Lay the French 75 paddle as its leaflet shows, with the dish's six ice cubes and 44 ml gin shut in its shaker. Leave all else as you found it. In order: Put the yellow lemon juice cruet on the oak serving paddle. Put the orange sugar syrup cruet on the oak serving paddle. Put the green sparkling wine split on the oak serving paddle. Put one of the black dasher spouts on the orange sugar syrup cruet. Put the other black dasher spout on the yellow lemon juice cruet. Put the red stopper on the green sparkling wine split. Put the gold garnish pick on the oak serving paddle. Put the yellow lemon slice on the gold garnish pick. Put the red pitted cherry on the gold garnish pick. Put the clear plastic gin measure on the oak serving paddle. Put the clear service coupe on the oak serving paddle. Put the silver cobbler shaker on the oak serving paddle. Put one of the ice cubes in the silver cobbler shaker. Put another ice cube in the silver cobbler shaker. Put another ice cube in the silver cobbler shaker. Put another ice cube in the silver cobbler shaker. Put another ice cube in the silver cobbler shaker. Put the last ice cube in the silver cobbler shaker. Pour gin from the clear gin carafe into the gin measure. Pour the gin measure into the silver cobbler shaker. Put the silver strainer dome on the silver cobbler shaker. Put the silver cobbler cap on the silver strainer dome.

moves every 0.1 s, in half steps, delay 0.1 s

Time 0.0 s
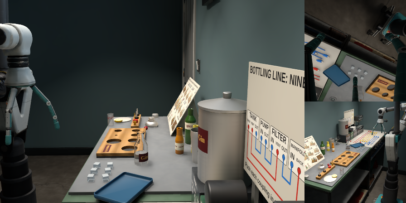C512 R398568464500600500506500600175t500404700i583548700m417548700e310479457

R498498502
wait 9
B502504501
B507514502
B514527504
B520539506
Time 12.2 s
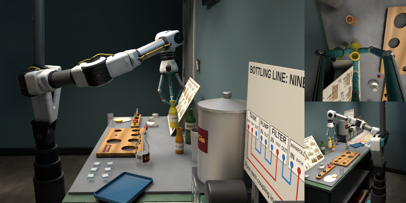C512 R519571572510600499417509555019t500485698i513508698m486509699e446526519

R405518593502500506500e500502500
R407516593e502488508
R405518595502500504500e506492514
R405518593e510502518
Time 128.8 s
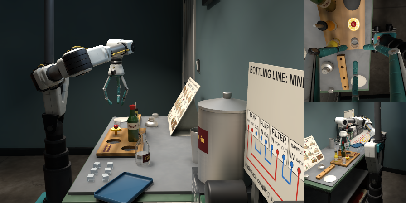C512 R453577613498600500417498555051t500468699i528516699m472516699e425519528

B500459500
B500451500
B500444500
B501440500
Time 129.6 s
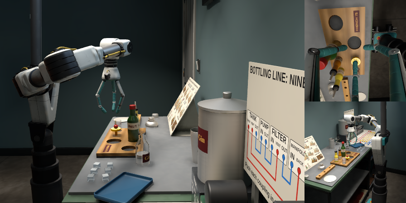C512 R452577562498600501417498555051t500468699i528516699m472516699e424519479

B500442500
B500448500
B500455500
B500464500
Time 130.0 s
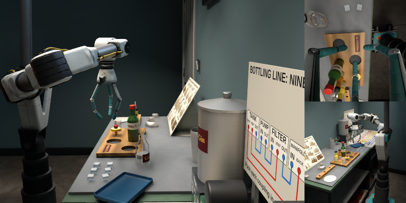C512 R451577539498600501417498555051t500468699i528516699m472516699e424518457

B500474500
B500485500
hold
hold
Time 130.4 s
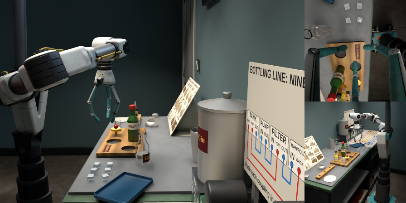C512 R451577532498600501417498555051t500468699i528516699m472516699e425518451

hold
hold
hold
R524500480500500498500t500498500i501501500m499501500 B500500500
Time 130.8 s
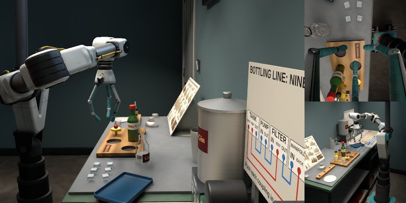C512 R451577533498600501417498555051t500468699i528516699m472516699e424518450

R554500468500500496500t500493500i506504500m494504500
R584500455498500496500t500487500i511506500m489506500
R600502447498500494500t500484500i514508500m486508500
R608502443498500492500t500483500i515508500m485509500
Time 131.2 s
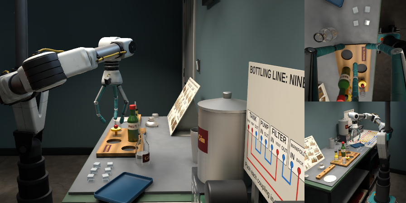C512 R464577526500600500417500555076t500455699i538522699m462522699e424520449

R610500441498500492500t500488500i511507500m488507500
R610500443498500492500m493504500e502504500
R610500443498500492500
R610500443498500490500i501500500
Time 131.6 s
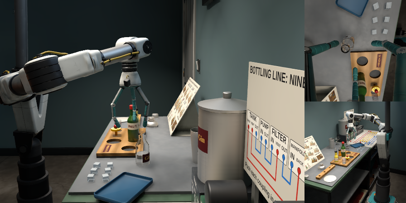C512 R485578515504600500417503555101t500443699i549529699m450529699e425521449

R608500441496500492500
R610502441496500492500
R610500443498500492500
R610500443498500490500
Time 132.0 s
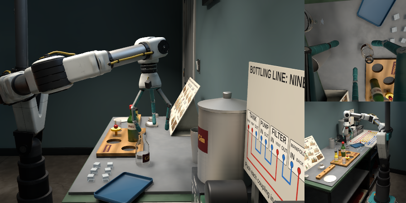C512 R505578504507600499417506555102t500443699i549529699m450529699e429522453

R610500441498500490500
R610500443496500490500
R610500443496500490500
R610500443498500490500
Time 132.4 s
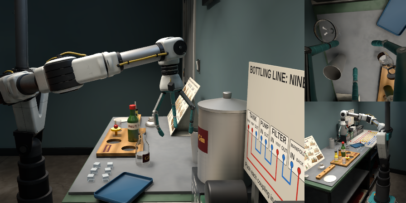C512 R526579493511599498417511555102t500443699i549529699m450529699e436523461

R608502443498500490500
R602506447
R590514455496500492500
R560530472
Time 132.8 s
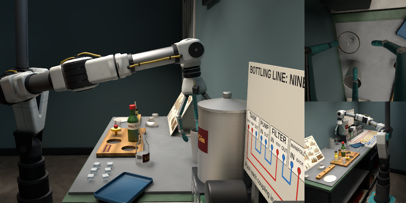C512 R545581482515599498418513555102t500443699i549529699m450529699e446524475

R528540488
R506532498
R498516500
hold
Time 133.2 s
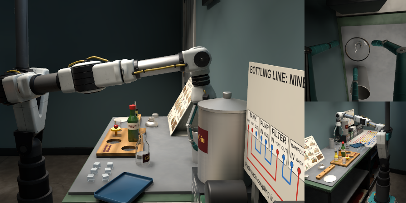C512 R549587480516599497418516555102t500443699i549529699m450529699e448527478

hold
hold
R496512504t500505500i495497500m505497500
R494528504
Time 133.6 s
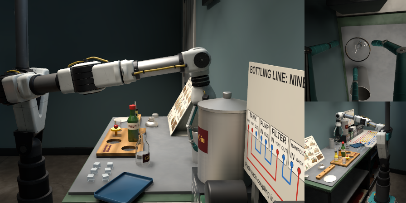C512 R549587480517599497418516555100t500444699i549528699m451528699e447527477

R494542504t500505500
R492542504t500506500i493496500m507496500
R494526504t500501500i499500500m501500500
Ri501501500
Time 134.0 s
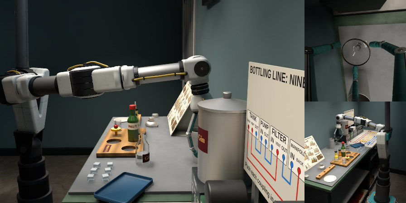C512 R548595480517599497418516555084t500451699i542524699m458524699e447531475

R496500502
Rt500503500i497498500m503498500
Rt500505500m504497500
Rt500505500i496497500m504497500
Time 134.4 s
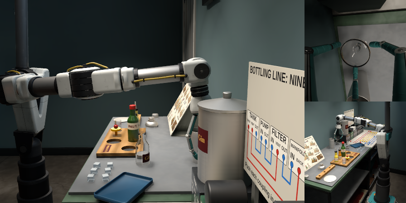C512 R548595480517599497418516555083t500452699i541524699m459524699e447531475

Rt500505500i496497500m504497500
Ri495497500m505497500
Rt500511499i486492498m514492498
Rt500518497i476487495m524486495
Rt500520496i474485494m526485494
Ri475485495m525485495
hold
Rt500518497
Ri476485495m524485495
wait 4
R494494502
hold
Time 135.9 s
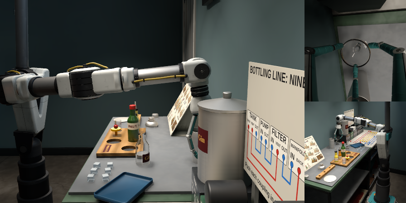C512 R548595480517599497418516555076t500456699i538523699m461523699e447531475

hold
hold
hold
R482474518
R466452534
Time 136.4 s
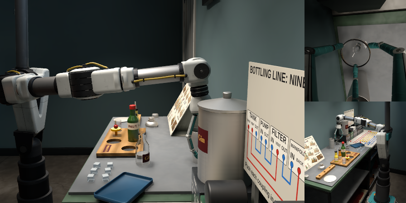C512 R548595480517599497418516555076t500456699i538523699m461523699e446531474

R444434554
R428428568e466462458
R418428577
R416426579
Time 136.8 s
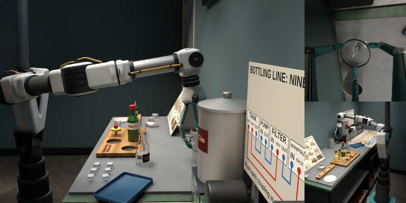C512 R539584490518598496418517555076t500457699i538523699m461523699e440524466

R416426579
R418426579
R418428579
R418428579t500517498i477484495
